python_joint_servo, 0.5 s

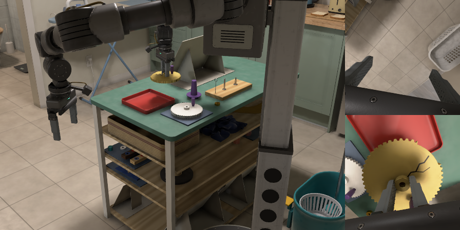R joints 52 62 -79 87 -66 -15 -114, 427 -498 147, 0 0 -100, 68 -73 0, 27. L joints 83 34 -105 82 -70 -3 138, 558 299 234, 0 0 -100, 0 100 0, 110. Torso joints 946. Base. Camera -56 1351 846, 21 -87 -44, -97 -23 -1
right.servo_j([0.904, 1.089, -1.372, 1.510, -1.147, -0.265, -1.987])
right.gripper.move(0.027)
left.servo_j([1.441, 0.594, -1.834, 1.431, -1.224, -0.060, 2.411])
left.gripper.move(0.110)
torso.move(0.946)
base.move(0.000, 0.000, 0.000)

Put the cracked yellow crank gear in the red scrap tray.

right.servo_j([0.949, 0.858, -1.394, 1.232, -1.143, -0.267, -2.041])
right.gripper.move(0.000)
left.servo_j([1.441, 0.595, -1.834, 1.431, -1.224, -0.060, 2.411])
